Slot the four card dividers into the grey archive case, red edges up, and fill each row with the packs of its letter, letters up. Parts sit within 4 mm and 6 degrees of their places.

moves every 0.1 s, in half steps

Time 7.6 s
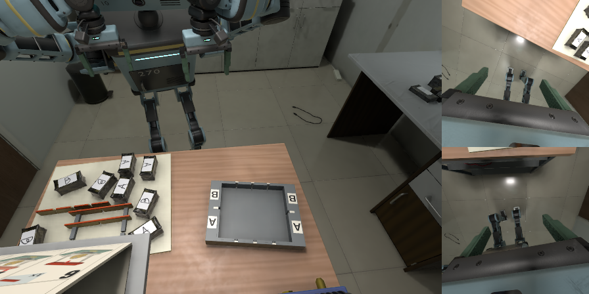C549 R412594411500600500404500472110e340561395 L490589397500600500404500471110e543557448

hold
B501501500
B504504500
B508509500
B513514500
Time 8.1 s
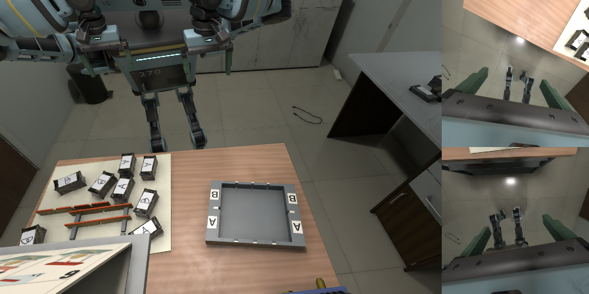C549 R414594410500600500404500472110e342561394 L492588396500600500404500471110e545557447

B517518500
B520522500
B523526500
B526529500
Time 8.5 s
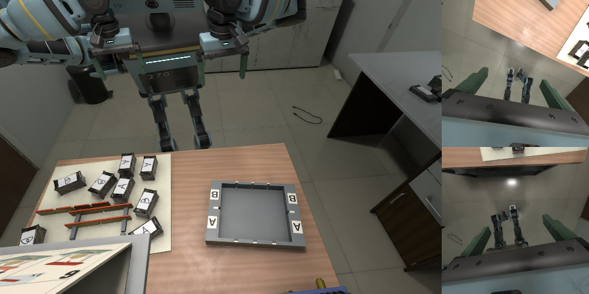C549 R425594404500600500404500472110e353561388 L504589390500600500404500471110e556557442

B529531500
B531533500
B533535500
B534536500
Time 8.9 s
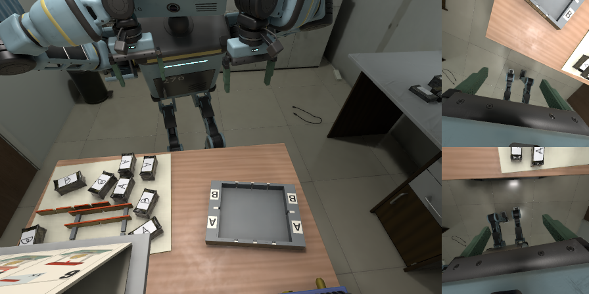C549 R443594396500600500404500472110e371561379 L522589381500600500404500471110e574557433

B534537500
B534537500
B534536500
B533535500
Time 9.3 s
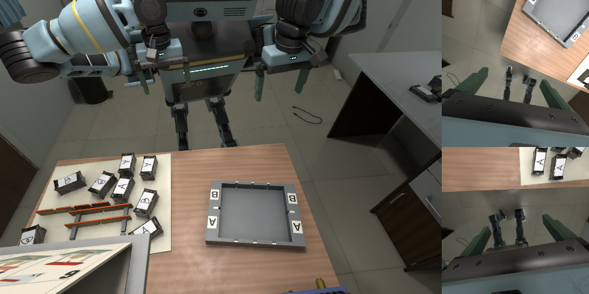C549 R463594386500600500404500472110e391561369 L542589371500600500404500471110e594557423

B531534500
B529532500
B527529500
B524526500
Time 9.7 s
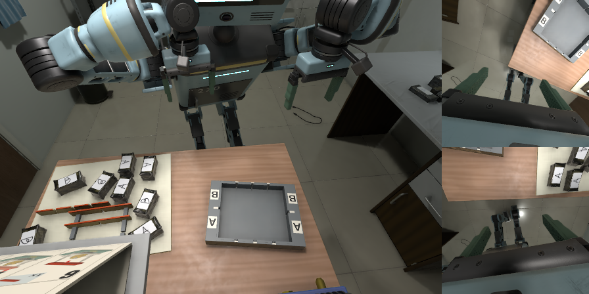C549 R481594377500600500404500472110e409561361 L559589363500600500404500471110e612557415

B521523500
B518519499
B514515500
B510511500
